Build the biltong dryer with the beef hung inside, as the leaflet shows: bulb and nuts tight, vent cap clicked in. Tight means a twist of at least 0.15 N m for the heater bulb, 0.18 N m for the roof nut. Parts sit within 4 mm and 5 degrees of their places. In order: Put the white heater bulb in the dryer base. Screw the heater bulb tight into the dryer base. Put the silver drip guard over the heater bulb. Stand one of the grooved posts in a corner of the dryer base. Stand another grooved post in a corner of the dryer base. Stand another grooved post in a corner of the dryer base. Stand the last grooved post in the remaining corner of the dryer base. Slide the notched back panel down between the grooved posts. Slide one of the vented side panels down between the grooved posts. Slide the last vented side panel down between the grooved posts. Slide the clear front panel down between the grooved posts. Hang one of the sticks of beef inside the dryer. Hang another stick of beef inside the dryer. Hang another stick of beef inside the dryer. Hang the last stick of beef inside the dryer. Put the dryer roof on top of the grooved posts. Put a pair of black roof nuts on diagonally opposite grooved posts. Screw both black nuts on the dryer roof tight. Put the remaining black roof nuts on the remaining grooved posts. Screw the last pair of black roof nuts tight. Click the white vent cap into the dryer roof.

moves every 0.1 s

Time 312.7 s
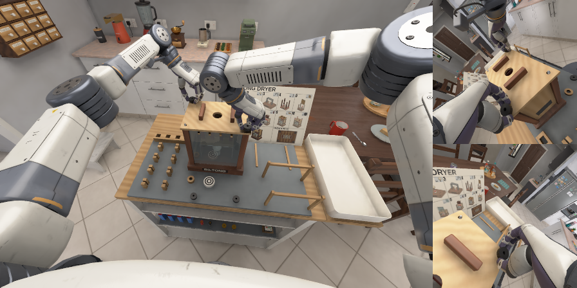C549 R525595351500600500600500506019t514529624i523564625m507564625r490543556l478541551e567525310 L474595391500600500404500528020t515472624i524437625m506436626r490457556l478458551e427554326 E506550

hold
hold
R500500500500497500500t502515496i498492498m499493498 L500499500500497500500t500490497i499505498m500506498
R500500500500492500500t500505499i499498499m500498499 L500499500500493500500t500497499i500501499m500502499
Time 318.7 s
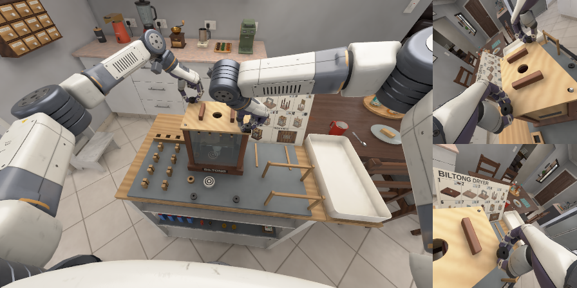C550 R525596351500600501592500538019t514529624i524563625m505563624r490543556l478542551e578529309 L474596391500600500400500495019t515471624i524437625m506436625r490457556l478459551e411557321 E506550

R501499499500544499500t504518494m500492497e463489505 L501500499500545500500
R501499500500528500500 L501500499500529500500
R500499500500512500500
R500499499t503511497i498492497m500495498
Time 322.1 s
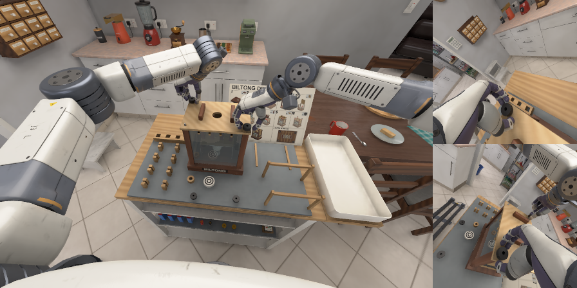C549 R525595352501600501403501523033t515523624i524571625m507571626r490540566l479539559e610548295 L474595392501600500584500446034t515478624i524429625m507429625r490460566l479461559e429550327 E506550

R500501500499446500500 L500500500499446501500e560485504
R499500500500451500500 L500499500500452501500e555491499
R499500500500458500500 L499499499500458500500e553494497
R499499499500471500500 L499499499500472500500
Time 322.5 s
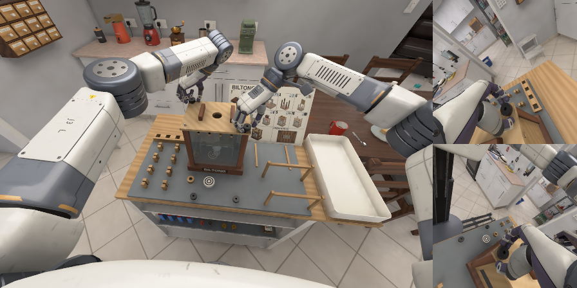C550 R526595351500600500409500457033t515523624i524571625m507571626r490540566l479539559e598554303 L474596391500600500600500509034t515478624i524429625m507429625r490460566l479461559e451546327 E506550

hold
hold
L500500499500500500500
hold
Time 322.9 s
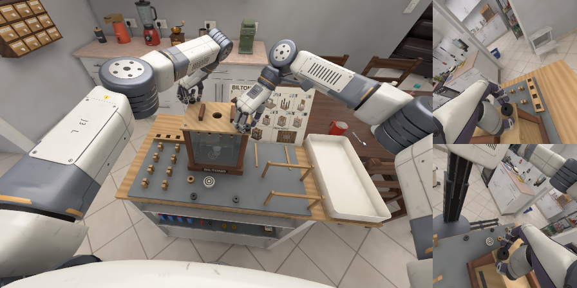C549 R526595351500600500415500448033t515523624i524571625m507571626r490540566l479539559e595554305 L474596391500600500598500520034t515478624i524429625m507429625r490460566l479461559e455546327 E506550

L500500500
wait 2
R500501501
hold
R499501500
hold
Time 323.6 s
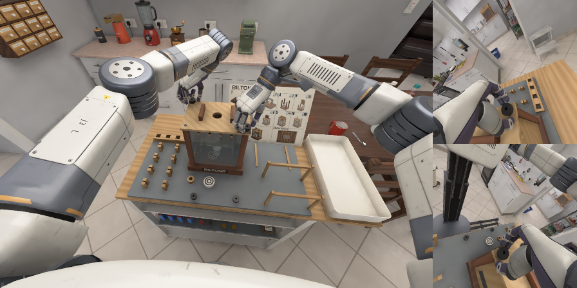C549 R525596352500600500415500448033t515523624i524571625m507571626r490540566l479539559e595554305 L474596391500600500598500520034t515478624i524429625m507429625r490460566l479461559e456546327 E506550

hold
hold
Rt500504501i500495500m500494500 L500500500500501500500t500490500i500509500m500504500
R500500500500502500500 L499500500500503500500
R500500500500504500500t500504500i500495500m500494500 L499500500500504500500t500496500i500505500m500504500
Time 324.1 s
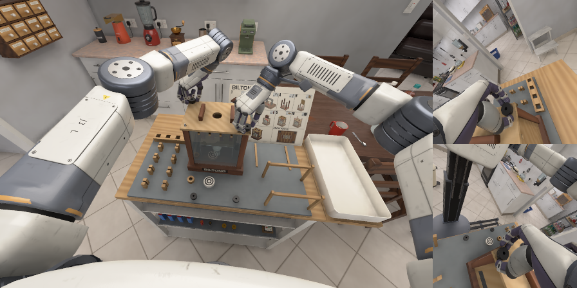C549 R525596351500600500415500448029t515525625i524569625m507568626r490540566l479539559e595554305 L474596391500600500598500519026t515473624i524433625m507431625r490460566l479461559e455546327 E506550

R500500500500506500500t500506500i500495500m500495500 L499500500500506500500t500502500i500498500m500504500
R500500500500512500500t500505499i499498500m499497499 L500500500500512500500m500504500
R500500500500524500500t501512496i499496498m499494497r500500498l500500498 L500500500500524500500m500505500e472489502
R501500500500538500500t502517495i499494498m499492496r500500497l501500497 L500500500500537500500t500489497i499505499m499503499r500500499
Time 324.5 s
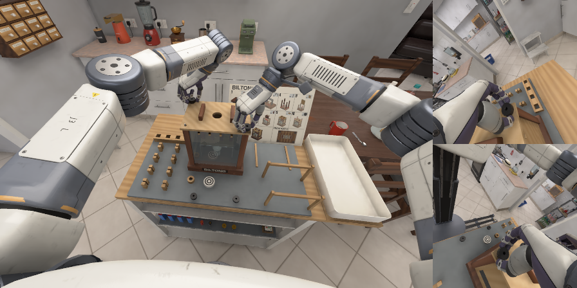C549 R525596351500600500409500459023t515527625i524565626m506565626r490540566l479539559e599554303 L474596391500600500600500507025t515474625i524433625m507435625r490460566l479461559e448544327 E506550

R501500500500549500500t502517495 L499500500500548500500t501481495i499509498m499505497r500500497l500500497
R500499500501554500500t502521493i499491497m500489495r500500497l501501498e533485475 L499500499500553500500t502478493i499511497m499507496l501500497e445485494
R499499499501551500500t502524491i498489496m500487494r500500497l500500498 L499499499500551500500t501478493i499512497m500509496r500500497
R499499499501549500500l500500498e518472483 L499499500500549499500t501476491i498513496m500510495r500500497l501499497
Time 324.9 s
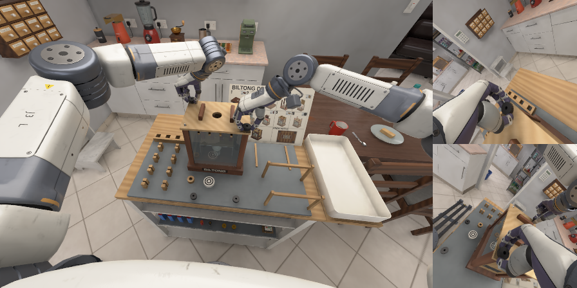C549 R525596352501600500404501528019t515530624i524564625m506565625r491540561l479540556e610550295 L474596391499600500581501441019t516470624i524434625m506437624r490460563l479461557e429538326 E506550

R499499500501547501500r500500497l500500498 L500499501500547499500t501474490i498515495m500511495
R500499500501545501500l500501498e503473494 L500499500500545499500r500500497e459498487
R500499500500544501500i498490497m499487495r499501497l500501498 L500499500500544500500r500499497l500500498
R500499500500546500500e488480507 L500499500500546500500t501476491i497513496m500510496l500500498
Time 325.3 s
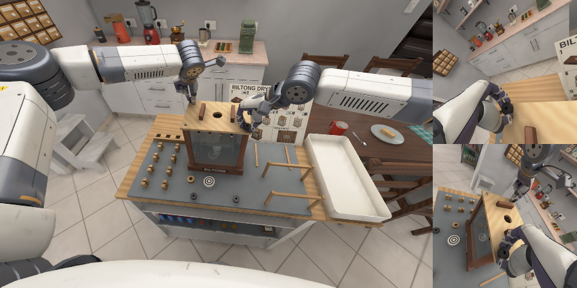C549 R525596351500600500437500578019t515530624i524564625m506565625r490540558l479541553e613540291 L474596391499600500532500405019t516470624i525435625m506437624r490460559l479460554e413537321 E506550

R500499500500549500500t502522492l500501498 L500499500500548499500
R499499501500551500500r500501499 L500499501500549499500t501477491r500499498l500499499e470505486
R499499501500549500500 L499499501500548499500
R499499500500548500500e463490523 L500499501500547499500t501478492m500509496l500499499
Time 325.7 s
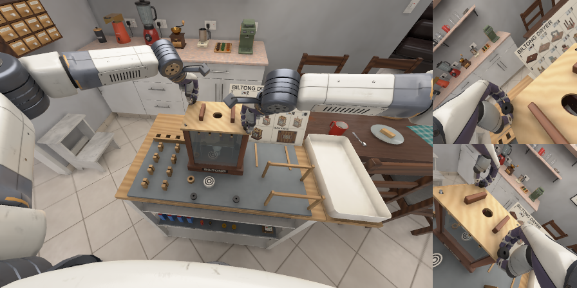C549 R525596351500600500497500600019t515530624i523564625m506565625r490541557l478541551e604536297 L474596391499600500468499405019t516470624i523434625m506437624r490459557l478459552e402540316 E506550

R500499500500546499500t502521493m500488495r500501499 L500499501500545499500r500499499l500499499
R500499500500546499500 L500499501500544499500
R500499500500545499500e461498519 L500499501500544499500r499499499e506527507
R500499500500548500500e459495517 L500499501500548500500r499499499e519536512
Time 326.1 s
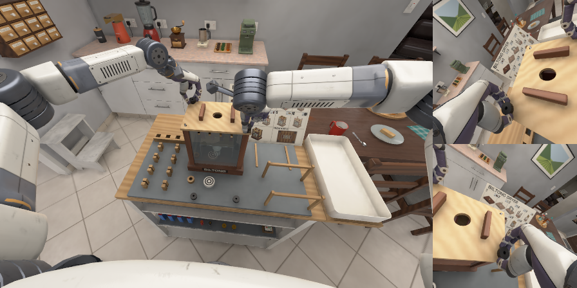C550 R525596351500600500554500584020t515530624i523564625m506565625r490542556l478542551e591534305 L474596391499600500421499439019t516470624i523434625m506437624r490458556l478458551e401547316 E506550

R500500499499551500500e454483513 L500499500500552500500e534539517
R500499499499551499500e454481510 L500500499500552500500
R501499499499550499500e456481507 L500500499500550500500
R501499499500545499500e462483503 L501499499500545500500
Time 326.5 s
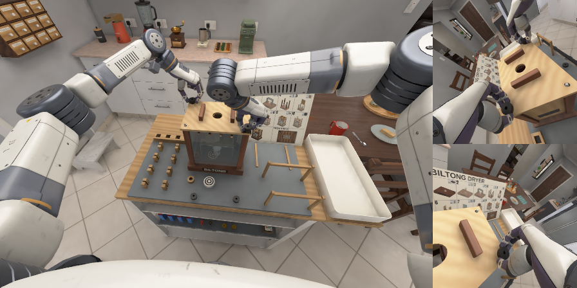C550 R525596351500600500594500533020t515530624i523564625m506565625r490542556l478542551e574528309 L474596391500600500400500501019t516470624i523434625m506437624r489457556l478458551e415557323 E506550

R501499499501531500500t502519494i499492498m499489496r500501500e473486501 L501499499500531500500t500479493m500509497
Rt501514496i499494499m499491497
Lt499482494i499511497m500507498
Rt502515495i499494498m500491496 Lt499486496i499509498m500505498
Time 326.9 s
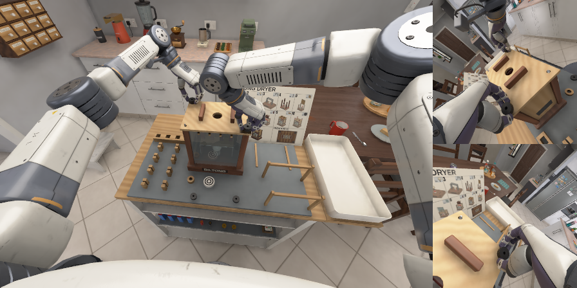C550 R525596351500600501600500506020t514529624i524564625m506565626r490543556l478542551e567525310 L474596391501600500404501528019t515470624i524435625m506437625r489457556l478458551e426555326 E506550

Rt502517495i499493498m500490496
Rt502519494i499492497
Rt502517495i499494498m500491496 Lt500486496m500505498
R501498499t502514496i499495498m500492496
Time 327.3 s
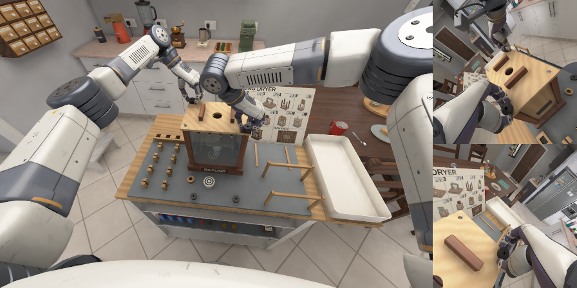C550 R525596351500600501600500507020t515529624i524564625m506564625r490543556l478542551e567525310 L474596391500600500404500528020t514471624i524435625m506436625r489457556l478458551e426555326 E506550

Rm500492497
Rt501515496
Rt501518494i499493498m499490496
Rt502521493i499492497m499489495
Rt502523492i498490497m499488495 Lt501487496
R501499499500499500500t501512497i499495499m500494498 L500500499500499500500t500493498i499504499m500502499
R501499499500496500500t500499500i500501500m501500500 L500499499500496500500t499500500i500501500m500501500
R501498499500488500500t500498500i500503500m501503500 L500499499500488500500t500502500i500498500m500498500
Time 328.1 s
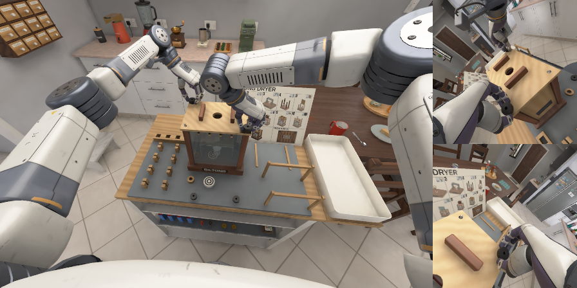C550 R525596351500600500600500509021t515528624i524564625m506565625r490543556l478542551e568525309 L474596391500600500403500526021t514471624i524434626m506436625r489457556l478458551e425555326 E506550

R500499499500476500500t500496500i500505500m500505500 L500500500500476500500t500504500i500496500m500496500
R500499499500463500500t500496500i500505500m500505500 L499500500500463500500t500505500i500494500m500494500r500501502l500501501
R500500499500453500500i500502500e528487488 L500499499500453500500t501505500i500496500m500495500r501503503l501503503
R500499499500449500500t500498500m500502500r500500501l500500501 L500499499501448500500t501503500i500499500r500502506l501502505
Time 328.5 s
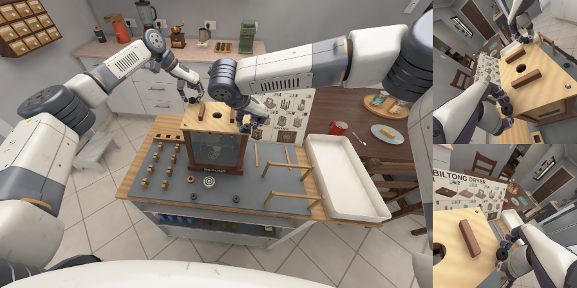C550 R526596351500600500587500550031t515524624i524569625m506570625r490543556l478542551e576521307 L474596392499600500402499483032t514477624i524429626m506430625r490459557l478460552e410558321 E506550

R500500499500449500500i500501500r500498503l500500503 L501499499501449500500r500501504l501501503
R501500500500450500500r500497504l500499503 L501499499501450499500r500500503l500500502
R501500501500451500500r500497504l501498505e542502482 L502500500500451499500r500500502l500500502
R501500501500451500500i500501501r500499506l500499503 L502501500500451499500r500500502
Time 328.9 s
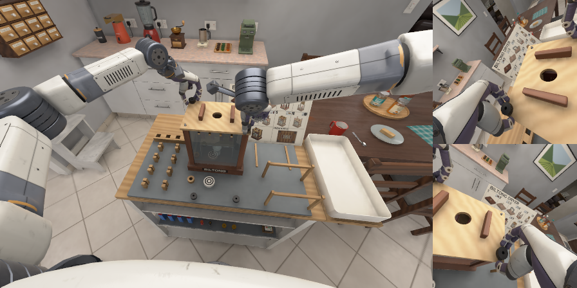C549 R525595351501600500537500593033t515523624i524570625m506571625r490540560l478540555e590521301 L474596391499600500433500426033t515478624i524429626m506429625r490460562l478461556e400555316 E506550

R500500500500449500500l500500503e542507478 L501501501500449500500r500500502
R501501499500447501500l500500502 L500500500500446500500r500500502l501500502
R501500500500447501500r500500502e532506479 L501499501500446500500r500500502
R501500501500452501500l500500501 L501499501500451500500r500500502
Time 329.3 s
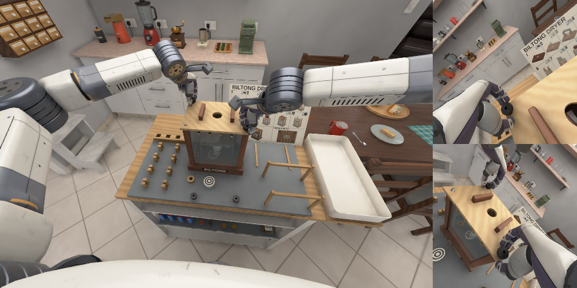C549 R525596351501600500468500595033t515523624i524571626m506571625r490540565l478540558e605524293 L474596391500600500496500400033t515478624i524429626m506429625r490460565l479461558e404551319 E506550

R500499502500458501500l500500501 L501500501500457500500l500500501
R500500501499462501500 L499501501499460501500
R499500502500462501500l501499501e512534502 L499501500499461501500
R500501501500460500500e511550506 L500500500499460501500
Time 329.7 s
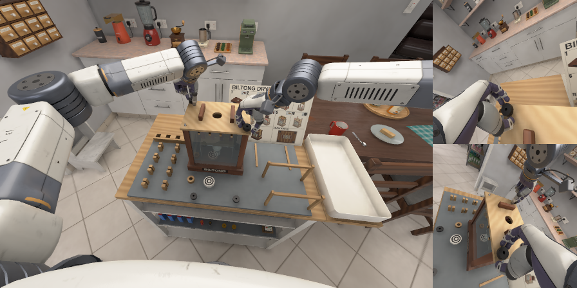C549 R525595351501600500424500565033t515523624i524571626m506571625r490540566l478540559e611530291 L474596392500600500550500413033t515478624i524429626m506429625r490460566l479461559e416550324 E506550

R501501500500458500500e503557511 L501500500499458500500
R502500500500452500500e491559516 L501501500499452500500e546500510
R501501501499447500500 L500502499499447500500e555491508
R500501501499445500500 L500501499499445501500e558482504
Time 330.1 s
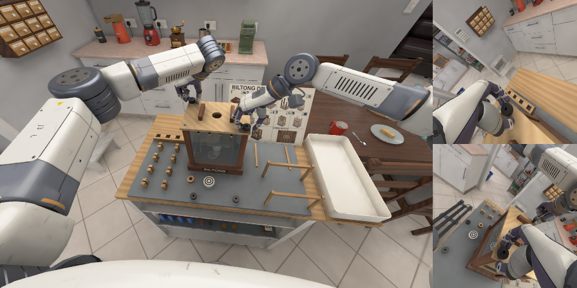C549 R526595351501600500400501509033t515523624i524571626m506571625r490540566l479539559e608551296 L474596391501600500590499457033t515478624i524429626m506429625r490460566l479461559e433549327 E506550

R498500501500446500500 L499499500500447501500e562482502
R498499500500458500500 L500498500500459501500
R499500499500476500500 L500498499500477500500
hold
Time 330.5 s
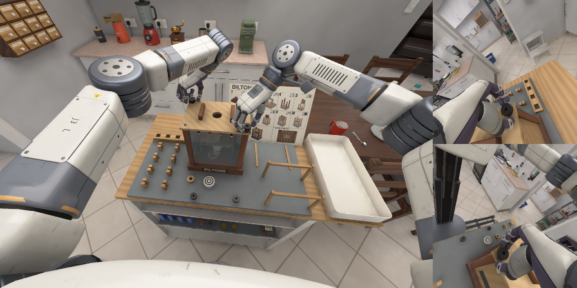C550 R525595351499600500411499455033t515523624i524571626m506571625r490540566l479539559e597553304 L474595391500600500599500512033t515478624i524429626m506429625r490460566l479461559e452545327 E506550

hold
hold
hold
hold
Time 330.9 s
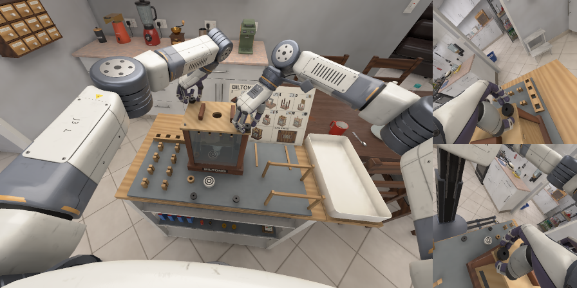C549 R526595351500600500411500454033t515523624i524571626m506571625r490540566l479539559e597553304 L474595391500600500599500512033t515478624i524429626m506429625r490460566l479461559e452545327 E506550

R499501501 L500502501
R499501501 L500502501
L500501501
hold
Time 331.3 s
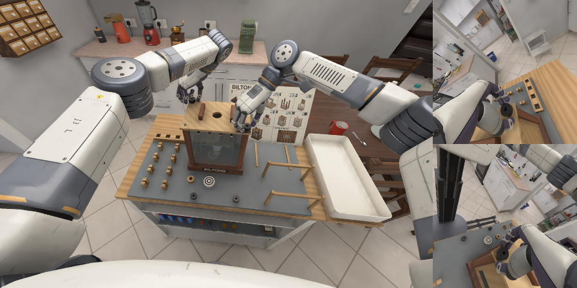C549 R525595351500600500411500454033t515523624i524571626m506571625r490540566l479539559e597553304 L474596392500600500599500512033t515478624i524429626m506429625r490460566l479461559e452546327 E506550

hold
hold
R500500500500501500500t500510500i500494500m500495500 L500500500500501500500t500490500i500506500m500510500
R500500500500503500500 L500500500500502500500
R500500500500505500500t500505500i500493500m500495500 L499500500500504500500t500496500i500506500m500504500
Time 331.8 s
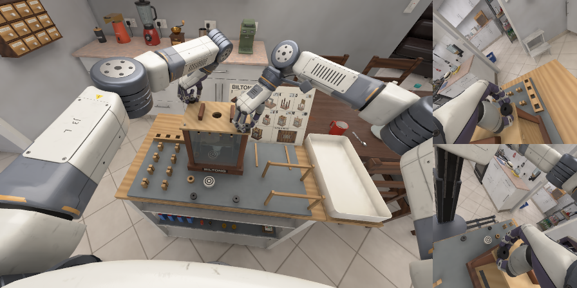C549 R525595352500600500410500457023t515529625i524567626m506567626r490540566l479539559e597553304 L474596392500600500599500510022t515472625i524434626m506435626r490460566l479461559e452546327 E506550

R500500500500506500500t500500499i500498500m500499500 L500500500500506500500i500501500
R500500500500513500500t501511497i499493498m500494498r500501499l500500499 L500500500500514500500t501489497i499505499m500506498r500500499l500500499
R500500500500525500500t503523493i498489497m500490496r500500497l500500497 L500500500500525500500t501478493i498509497m500511496r500500497l501500497
R500500500500534500500t504530489i498486495m499487494 L499500500500534500500i498510497e461488499
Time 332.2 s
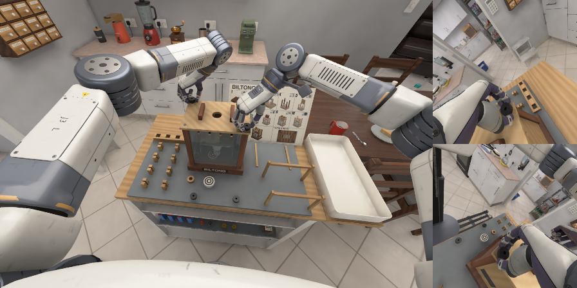C550 R525595351500600500402500478020t514530624i524564626m506566625r490540564l479539557e601553301 L474596392500600500599500487020t516471624i523436625m506436625r490460564l479461557e445544327 E506550

R500499499500538500500m499486494r500500497l501500497 L499499499500538500500i499510497r500500497l501499497
R500499500501539500500t505527490i497485495r500500497l501501498 L499499499500539500500r500500497l501500498
R500499500501538500500t505526491i497486496r500500497l501501498 L500499500500538500500l500500498
R500499500501530501500t505525491i497487496m500487495r500500497l500500498 L500499500500530500500t500479493m499511496r500500497l500500498
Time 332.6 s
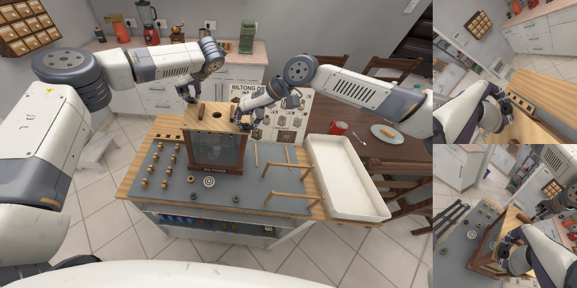C549 R525596352501600500403501522019t513531624i524564626m506566625r491540561l479540555e610551295 L474596392499600500584501445020t516471624i524436625m506436625r490460561l479461555e430541326 E506550

R500499500500517501500t506523492i498488496m500488496r500500497l500500498 L500499500500517499500t500477492i498511496m499512495l500500498
Rt505521493m500489496l500500498e502495498 Lt501475491r500499497l500499498
R500500501500501500500t505520493i498489496r499501498l500501498 Lt499482495i498508498m500509497l500499498
Rt505519494i498490497m500490496 Lt500480493i499509497m500510496r500499498
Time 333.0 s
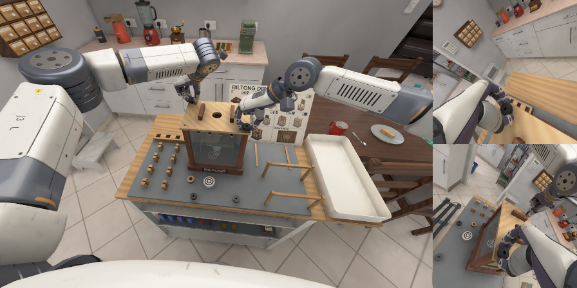C550 R525596351500600500407500537019t514530624i525564626m506566625r490540558l479540552e612549293 L474596392500600500575500433020t516471624i524436625m506436625r490459558l479460552e426541325 E506550

Rt505518494m500491496 Lt500478493i499510497r500499499l500499499
Rr500501499l500501499 Lt500477492i498511496m500512495
Lr499499499l500499499
Rr500501499 Lt500478493i498510497m500511495r499499499
Rt504520493m499490496r500502499 L499498499
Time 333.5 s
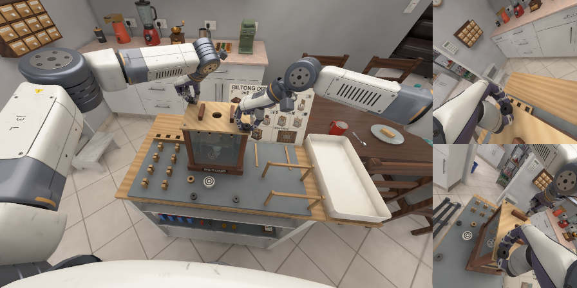C550 R525596352500600500407500537020t515530624i525564626m506566625r490541557l478541551e612549293 L474596392500600500575500434019t516471624i523436625m506436625r490458556l478458551e426541325 E506550

Ri497489496
hold
Rt504521493i498488496
Rt504522492i498487496m500489496 Lt499479493r500499500
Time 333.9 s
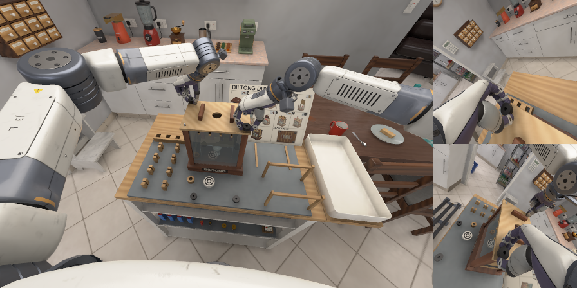C550 R525596351500600500407500537020t515530624i524564625m506565625r490543556l478542551e612549293 L474596391500600500575500434020t516471624i524436625m506436625r490458556l478458551e425541325 E506550

Rt504523492 Li499509497r500502504
hold
hold
Lm499510496r500502503
Lr500502502
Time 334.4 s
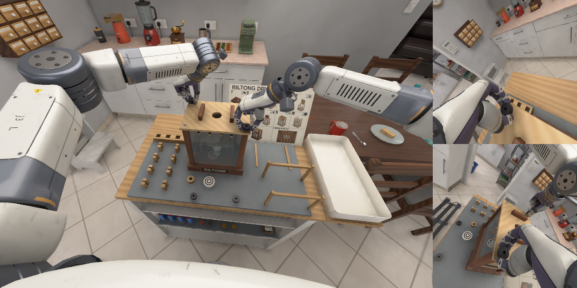C550 R525596351500600500407500537019t515530624i524565625m506565625r490543556l478542551e612549293 L474596391500600500575500434019t516471624i524436625m506436625r490461561l478458551e425541325 E506550

Lr500503502
Lr500503502
hold
Rt503522492
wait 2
Rr499498503
hold
